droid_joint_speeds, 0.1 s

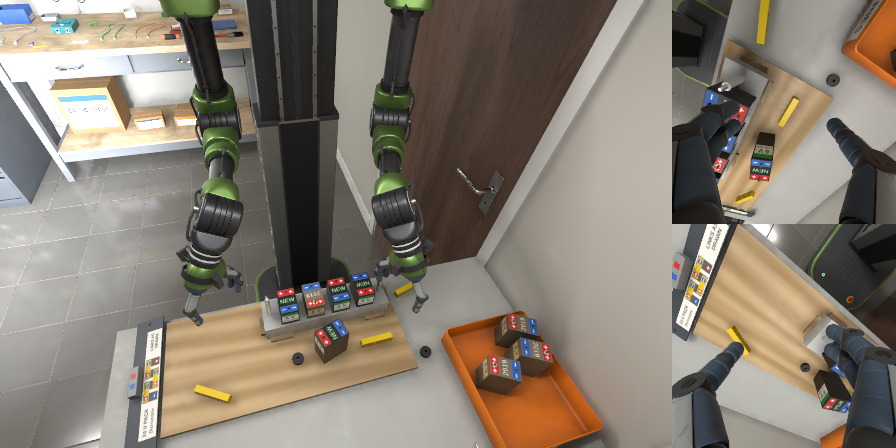R joints 3 -17 114 -29 -69 -130, 395 -287 194, -1 1 -100, -66 75 1, 91, tips 0 -54 146, 12 53 147, -12 53 147. L joints -20 -7 103 -28 -67 -133, 463 135 185, 0 0 -100, 92 38 0, 96, tips 0 58 146, 12 -56 147, -12 -56 147. Torso joints 844. Base. Camera 852 -163 901, -65 21 -73, 27 96 4

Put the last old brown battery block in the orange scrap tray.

[0.00, 0.00, 0.00, 0.00, 0.00, 0.00, 0.28, 0.000, 0.000, 0.000, 0.000, 0.000, 0.000, 0.000, 0.000, 0.000, -0.76, 0.01, -0.02, -0.11, -0.07, 0.19, 0.23, 0.000, 0.000, 0.000, 0.000, 0.000, 0.000, 0.000, 0.000, 0.000, 0.000, 0.000, 0.000, 0.00]
